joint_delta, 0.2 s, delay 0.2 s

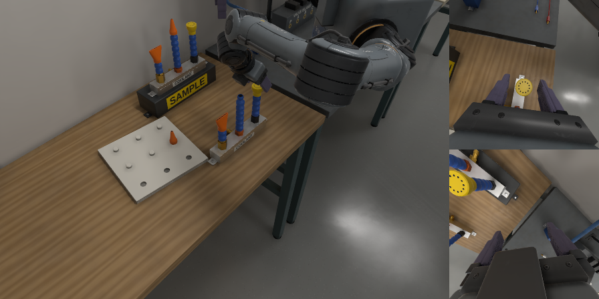R joints -19 137 39 126 -68 40 158, 380 -270 257, 0 0 -100, 0 -100 0, 94. L joints 123 43 -113 126 -49 46 -132, 305 80 189, -43 -39 -82, -66 75 0, 58. Torso joints 384. Base. Camera 489 891 804, -7 -67 -74, -99 11 -1

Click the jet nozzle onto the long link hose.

R499500500501501498501500 L523420496404473481529486 T501 B500500500
